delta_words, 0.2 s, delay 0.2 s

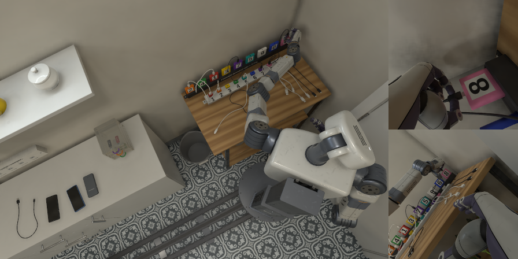R 482 1415 453, -92 -2 40, 40 -1 92, 96, tips 15 -12 123, 21 106 124, 4 106 125, -13 107 122, -28 104 102. L 397 1316 1039, -47 34 82, -87 0 -50, 1, tips 18 -34 106, 18 -57 108, 7 -44 64, -10 -43 56, -22 -42 51. Base. Camera 2256, -13 94 32, 99 13 0

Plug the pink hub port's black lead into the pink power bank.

R right 0r500500500 L left 1 down 3 near 1 tipaway 0 close 1t502486493i503514491m500499499r500500500l500500500
